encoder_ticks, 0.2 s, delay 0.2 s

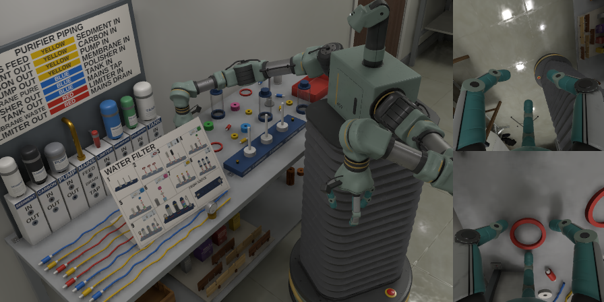R joints 65 43 -62 50 -143 103 61, 586 -461 816, 0 0 -100, 0 100 0, 78, tips 0 -47 146, 40 24 147, -40 24 147. L joints 133 79 -106 115 -126 141 -67, 346 433 1121, 1 0 -100, 64 -77 1, 69, tips 0 43 147, 37 -21 147, -37 -21 147. Torso joints 369. Base. Camera 888 1199 2017, -22 -77 -60, -95 32 -6
2783,2540,1347,2617,423,3223,2741,78,0,-47,146,40,24,147,-40,24,147,3560,2945,841,3352,609,3656,1285,69,0,43,147,37,-21,147,-37,-21,147,369,0,0,2048

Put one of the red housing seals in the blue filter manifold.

2779,2531,1349,2601,424,3211,2738,78,0,-47,146,40,24,147,-40,24,147,3558,2942,841,3350,611,3654,1286,70,0,43,147,37,-22,147,-37,-22,147,369,0,0,2048
